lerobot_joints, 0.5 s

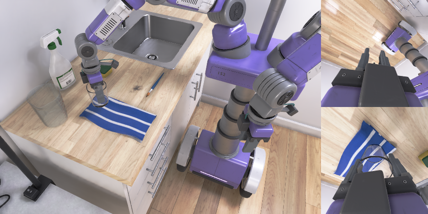R joints 34 48 -18 70 -1 50 -3, 417 -561 90, 0 0 -100, -66 -75 0, 81. L joints -12 46 9 92 -33 53 -25, 488 31 181, 0 0 -100, -91 -41 0, 32. Torso joints 384. Camera 951 -49 766, -62 -27 -74, -41 91 1
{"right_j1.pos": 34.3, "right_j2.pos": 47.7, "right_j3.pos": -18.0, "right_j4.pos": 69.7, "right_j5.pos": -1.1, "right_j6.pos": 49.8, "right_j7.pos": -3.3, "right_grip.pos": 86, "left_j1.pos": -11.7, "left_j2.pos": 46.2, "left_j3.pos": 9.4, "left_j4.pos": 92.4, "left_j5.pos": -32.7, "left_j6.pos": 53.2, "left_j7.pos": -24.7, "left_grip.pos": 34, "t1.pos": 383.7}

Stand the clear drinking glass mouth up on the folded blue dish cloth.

{"right_j1.pos": 35.2, "right_j2.pos": 53.8, "right_j3.pos": -17.3, "right_j4.pos": 64.1, "right_j5.pos": -0.8, "right_j6.pos": 49.3, "right_j7.pos": -3.4, "right_grip.pos": 100, "left_j1.pos": -11.8, "left_j2.pos": 46.3, "left_j3.pos": 9.4, "left_j4.pos": 92.3, "left_j5.pos": -32.6, "left_j6.pos": 53.2, "left_j7.pos": -24.7, "left_grip.pos": 34, "t1.pos": 383.7}
